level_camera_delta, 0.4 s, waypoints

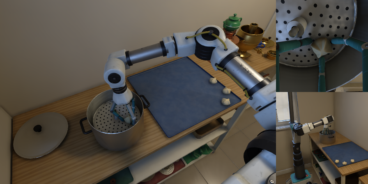R -67 687 473, 12 99 -4, 99 -12 5, 51, tips 0 -32 199, 28 15 199, -27 16 199. Base. Camera 799, -3 72 69, 100 4 0

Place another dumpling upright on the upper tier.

R500463500500500500501t500499500i500500500m500500500 B500500500
